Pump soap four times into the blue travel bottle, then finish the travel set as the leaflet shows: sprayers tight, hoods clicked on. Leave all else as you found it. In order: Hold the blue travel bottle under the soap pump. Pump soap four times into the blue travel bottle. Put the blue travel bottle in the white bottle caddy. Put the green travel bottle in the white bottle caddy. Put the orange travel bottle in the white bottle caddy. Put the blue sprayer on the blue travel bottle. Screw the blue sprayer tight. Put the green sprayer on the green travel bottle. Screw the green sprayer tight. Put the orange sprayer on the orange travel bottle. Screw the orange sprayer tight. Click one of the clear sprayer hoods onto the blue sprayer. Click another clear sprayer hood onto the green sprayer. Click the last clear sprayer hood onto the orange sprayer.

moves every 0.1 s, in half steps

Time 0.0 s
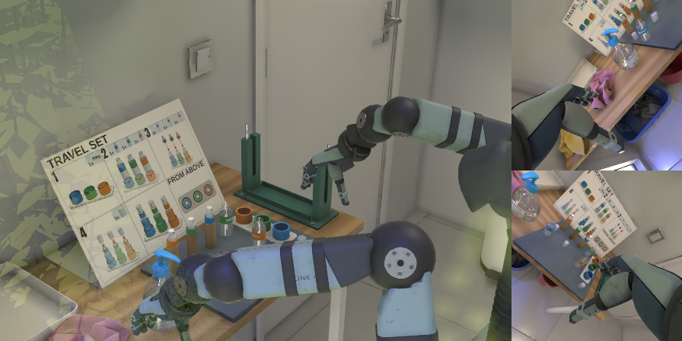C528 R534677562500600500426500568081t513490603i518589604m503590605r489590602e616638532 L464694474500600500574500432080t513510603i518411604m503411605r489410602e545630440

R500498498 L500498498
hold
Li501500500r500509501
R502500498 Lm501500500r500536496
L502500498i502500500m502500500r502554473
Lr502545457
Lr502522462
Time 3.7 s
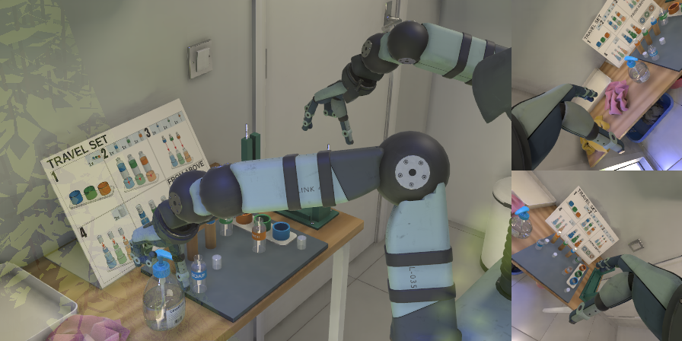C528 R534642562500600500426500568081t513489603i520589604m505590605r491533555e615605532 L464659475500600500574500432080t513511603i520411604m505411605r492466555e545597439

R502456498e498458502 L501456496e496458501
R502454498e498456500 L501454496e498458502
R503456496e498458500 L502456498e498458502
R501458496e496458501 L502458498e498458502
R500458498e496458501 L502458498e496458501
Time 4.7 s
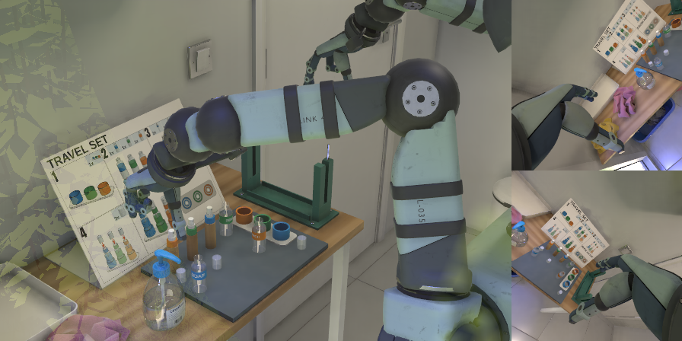C528 R534620562500600500426500568081t513489603i520589604m505590605r491533555e615582532 L464637474500600500574500432080t513511603i520411604m505411605r492466555e545574439

R500460498e498458502 L502460498e495458503
R500466498e499460506 L500466498e495458505
R502476498e499470506 L500474498e495468505
R503486496e499484504 L500486498e495482503
L502494498
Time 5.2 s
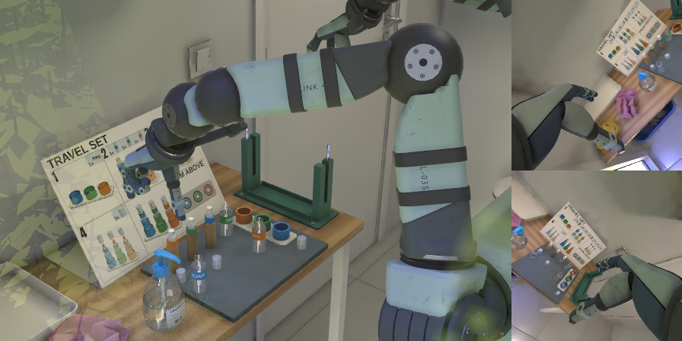C528 R534613562500600500426500568081t513489603i520589604m505590605r491533555e616574533 L464629474500600500574500432080t513511603i520411604m505411605r492466555e545565440

hold
hold
hold
hold
L501498496e493492481
Le489486464
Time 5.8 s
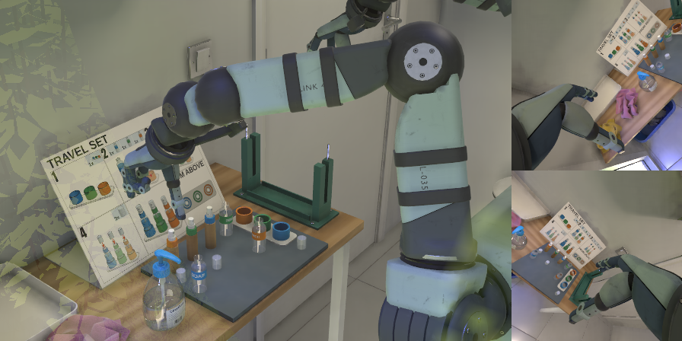C528 R534612562500600500426500568081t513489603i520589604m505590605r491533555e616574532 L464629475500600500574500432080t513511603i520411604m505411605r492466555e545565438

Le490486462
hold
hold
hold
hold
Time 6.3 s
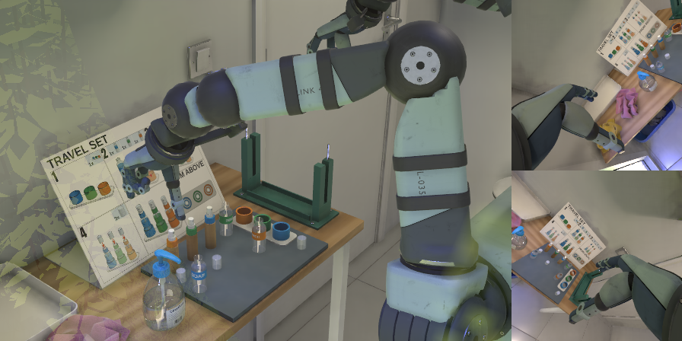C528 R534612562500600500426500568081t513489603i520589604m505590605r491533555e616574532 L464629474500600500574500432080t513511603i520411604m505411605r492466555e544563433

B502496504
B507489512
R502498500 B513479522
B519470531
B524461540
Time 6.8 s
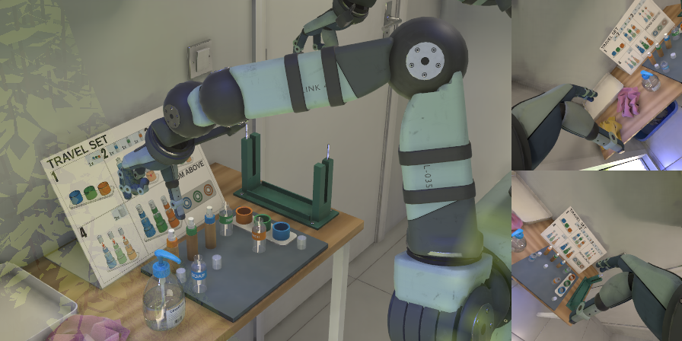C528 R527612567500600500422500562081t513489603i520589604m505590605r491533555e612574542 L463629475500600500578500438080t513511603i520411604m505411605r492466555e546563439

B529454548
B533449554
B536445559
B538443562
B539442563
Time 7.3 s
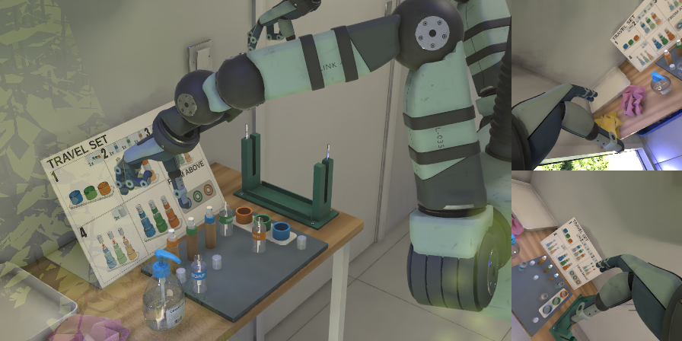C528 R506612584500600500411500545081t513489603i520589604m505590605r491533555e594574574 L462629480500600500589500455080t513511603i520411604m505411605r492466555e550563460

B538442562
B536444560
B534448556
B530453550
B526459543
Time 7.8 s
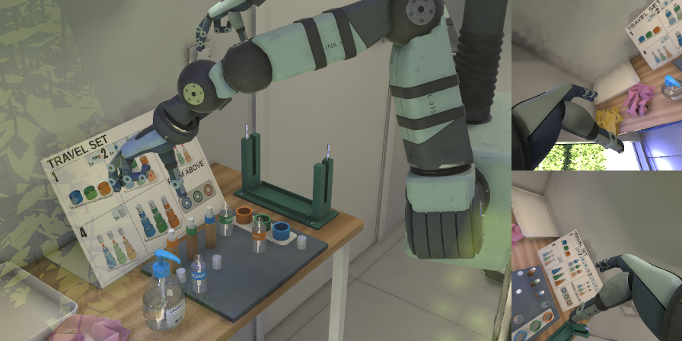C528 R481612595500600500403501526081t513489603i520589604m505590605r491533555e570573603 L459629485500600500597500474080t513511603i520411604m505411605r492466555e550563483

B521467535
B515476525
B508486515
hold
hold
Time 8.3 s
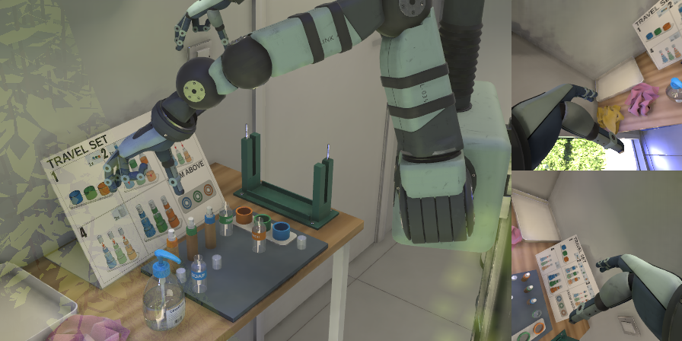C528 R473612597500600500402500520081t513489603i520589604m505590605r491533555e559573613 L459629485500600500598500480080t513511603i520411604m505411605r492466555e549563491

hold
hold
hold
hold
hold
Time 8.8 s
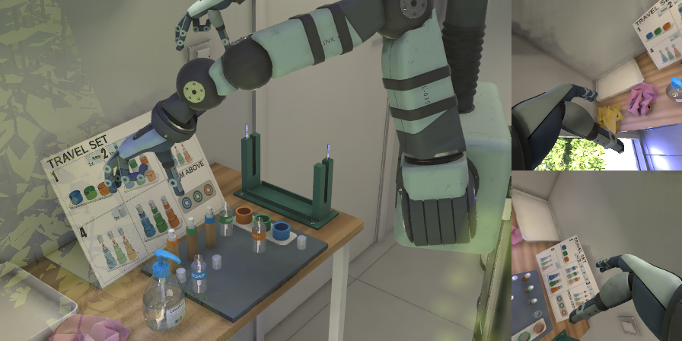C528 R473612596500600500402500520081t513489603i520589604m505590605r491533555e559574613 L458629485500600500598500480080t513511603i520411604m505411605r492466555e548563491

hold
hold
hold
R495512481500498500500t500501500i500497501m500499500 L496510514504498499500t500499500i500503501m500501500
R486528461500494500500t500504501i500493501m500496500 L489526531510494498500t500496501i500507501m500504500
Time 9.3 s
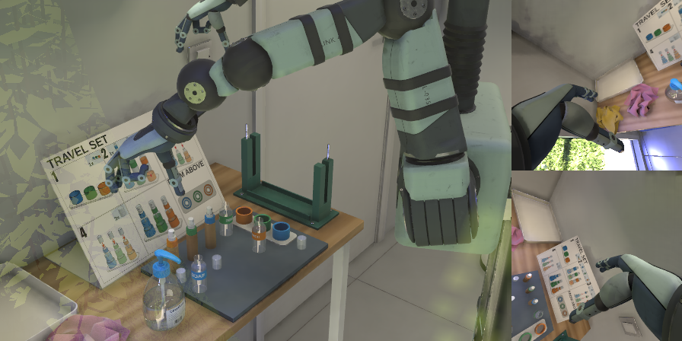C528 R473614594500600500402500519081t513490603i520587605m505589605r491533555e558574613 L458630487501600502598500481080t513510603i520413605m505411605r492466555e548563492

R473548437500490500500t500507501i500490501m500492500 L494550554519488497500t500493501i500510501m500508500
R465560415500488500500t500509501i500489500m500490500 L508568568525484498500t500491501i500511500m500510500
R464570405500488500500t500511501i500490500m500489500 L522578576529482498500t500489501i500510500m500511500
R467574402500486500500t500511500i500490500m500489500 L533582576531482499500t500489500i500510500m500511500e486504500
R467578404500486502500t500511500i500495500m500489500 L539584575531482499500t500489500i500505500m500511500e479500480
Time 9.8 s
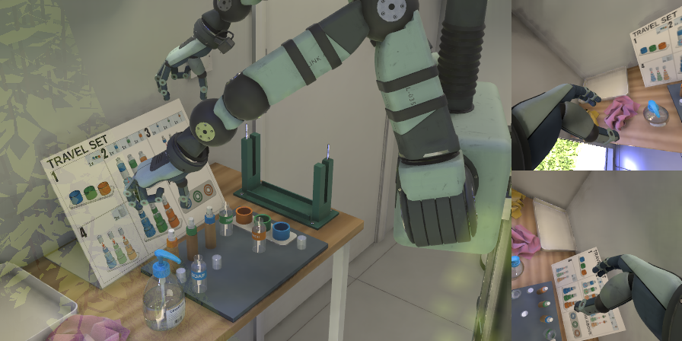C528 R463631572501600500400501508056t513504605i520571606m505574605r491533555e547577606 L462649506501597526600500496055t513496605i520429606m505426605r492466555e545565495

R464582405500486502500t500503500i500496500m500495500 L541586573531482499500t500497500i500504500m500505500e468504473
R464584407498486500500t500503500m500496500 L542590569530482501500t500497500m500504500e455514487
R465586412498486500500t500504500i500497500 L542592567530482503500t500496500i500503500e443526501
R467588416500486502500t501522497i499490499m500490498r500501498 L542594565530482503500t501478497i499510499m500510498r500500498e427538511
R468592420500486502500t500501500i500499500m500499500r500501500 L540594565530484505500t500499500i500501500m500501500r500500501e419552526
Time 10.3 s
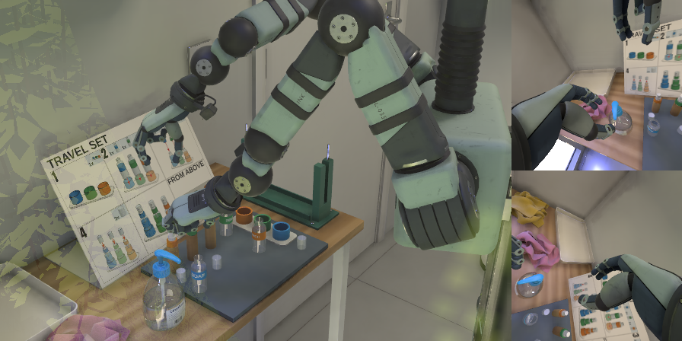C528 R454654549500600500400500495033t513518604i519564605m505564604r491534555e531586593 L472673525494586550599500512033t513482604i519436605m505436604r492466554e533569493

R472596423500484502500t500497500i500502500 L537598562530484505500t500503500i500498500r500500501e404574529
R475602429500486500500i501505500r500500501 L531602560529482507500i501495500r500500501e401596539
R479606440500486500500 L522604556529482507500e397620536
R483604453498486502500 L512598552527484508500m500499500e405634526
R490584472498490502500 L502578539521486507500e429616513
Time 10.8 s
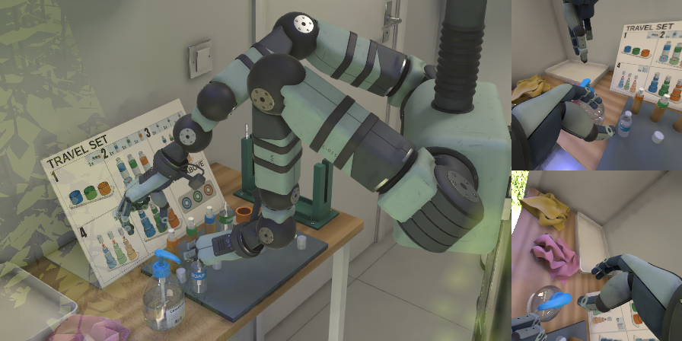C528 R447680533501600500402501483045t513511605i520568605m505568605r491534555e519602581 L476698540482571568596500526044t513489605i520432605m505432605r492466556e508595501

R498560488500494502500 L498554524515490504500e460582510
R503530494500496502500 L498526510
R504510499 L502508502502498502500
R504500501
hold
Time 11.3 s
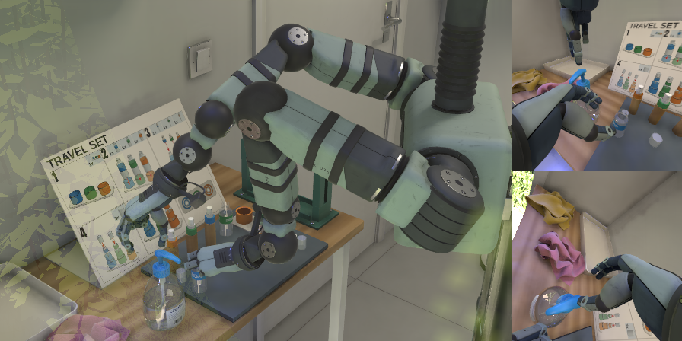C528 R447687532500600500402500480045t513511605i520568605m505568605r491534555e517608580 L475703542478567571596500530045t513489605i520432605m505432605r492466556e503606502

hold
hold
hold
hold
R504496501 L506498501
R506496501 L508498501
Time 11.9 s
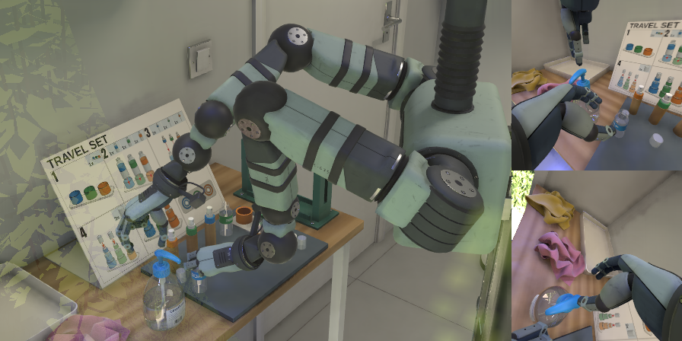C528 R447687532500600500402500480045t513511605i520568605m505568605r491534555e517608580 L475703542478567571596500530045t513489605i520432605m505432605r492466556e503606502

L506498501
hold
hold
L498504510
L493510519
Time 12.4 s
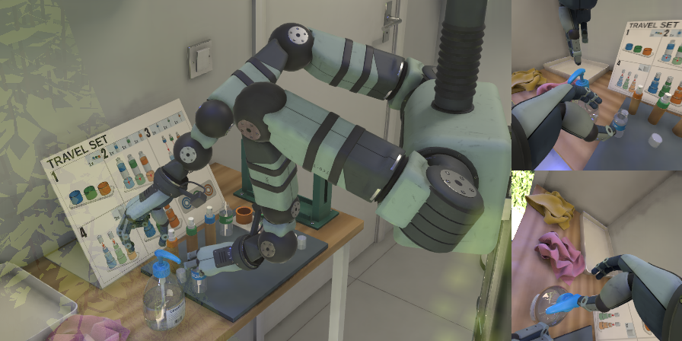C528 R447686532500600500402500480045t513511605i520568605m505568605r491534555e517607580 L475704543478567571595500530045t513489605i520432605m505432605r492466556e503606502

L487518528e493524505
R502498500 L487526532e486536498
L489532531e488540502
L492534525e493540509
L494536523e491542505
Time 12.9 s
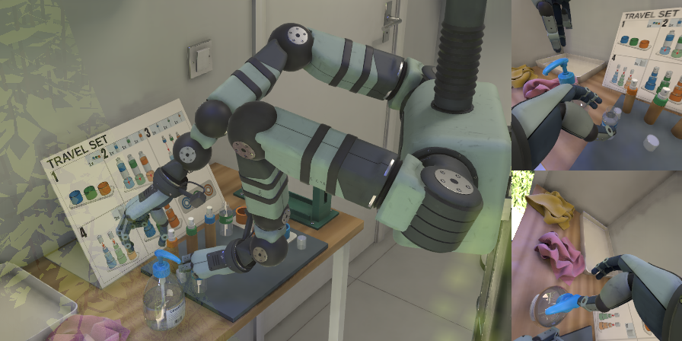C528 R447686532500600500402500480045t513511605i520568605m505568605r491534555e517607580 L471712551478567571596500530045t513489605i520432605m505432605r492466555e501615503

L496536524t500498500i500502500m500502500e489542494
L497530520t500496500
L498524514t500491499i500504500m500504499r500500498
L501514508t500498500i500502500m500502500r501500500
L503506505t500496500i500505500m500505500r500500501
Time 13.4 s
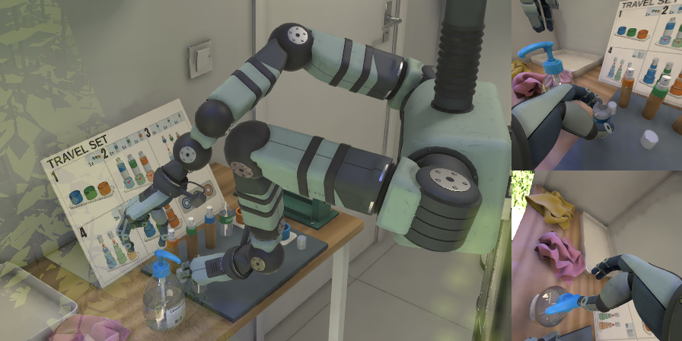C528 R447686532500600500402500480045t513511605i520568605m505568605r491534555e517607580 L470718555478567571596500530036t513484604i520435605m505435605r492466555e499623504

Lt500495500i500507500m500507500r500500501
Lt500491500i500510500m500510500
Lt500497500i500501500m500501500
Lt500494498i499501499m500501499r500500498
Lt501489497i499502499m500503498
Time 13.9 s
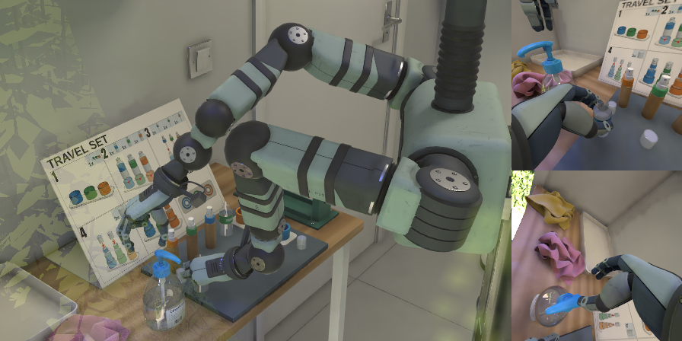C528 R447686532500600500402500480045t513511605i520568605m505568605r491534555e517607580 L470718555478567571595500530027t513480604i520440605m505440605r492466555e499624504

Li499504499r500500497
Li500506499m500506498
Lt500491498r500500498
Lr500500498
Li499505499r500500498
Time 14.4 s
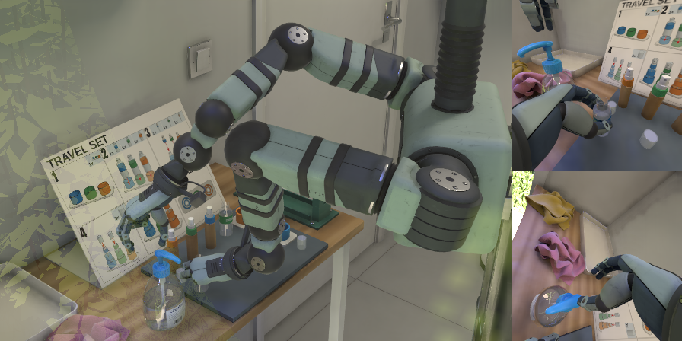C528 R447686532500600500402500480045t513511605i520568605m505568605r491534555e517607580 L470718555478567571596500530026t513479604i520441605m505440605r492466551e499623504

L502496500
L502480500500498498500r500500498
L505464495496494497500
L512454474489482492500e496474477
L518450452482472485500t501490498m500504499r500499498e501466484
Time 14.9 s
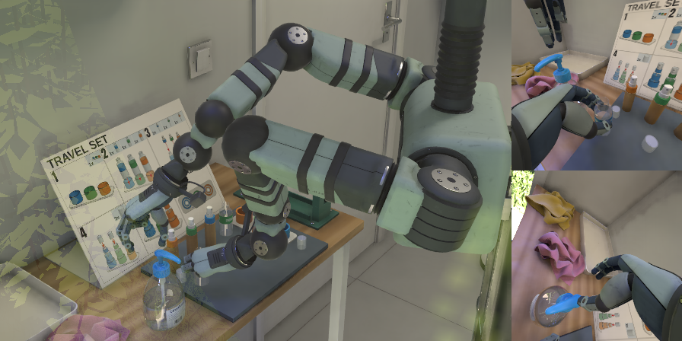C528 R447686532500600500402500480045t513511605i520568605m505568605r491534555e517607580 L471711551475571566593497537025t513479604i520441605m505441604r492466549e498620501

L521456428477464480500e504462488
L524472409473458478500e509462497
L520490398473456476500e504470488
L512502399478458474500i499506499r500499499e496480473
L495506426483466477500
